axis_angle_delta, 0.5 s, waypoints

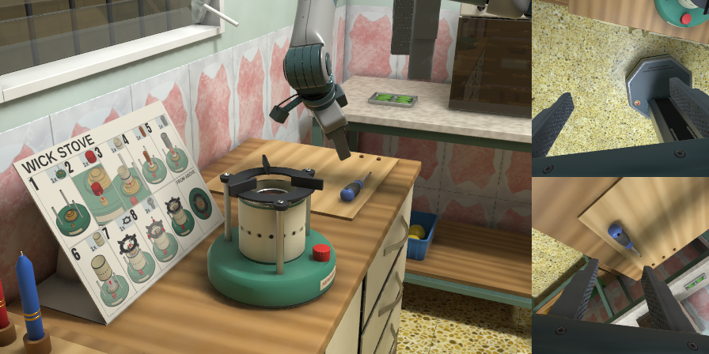R 485 -207 1044, -26 -62 -74, 42 -77 49, 58. L 436 274 1319, 0 0 -100, 0 -100 0, 128. Base. Camera 563 993 1455, 6 -92 -38, -100 -6 0

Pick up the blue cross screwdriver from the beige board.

right position: -3.9 -11.0 -7.5; rotation: -0.05 0.80 0.60 43.2
left position: 0.0 0.0 0.0
base: 0.0 0.0 0.0
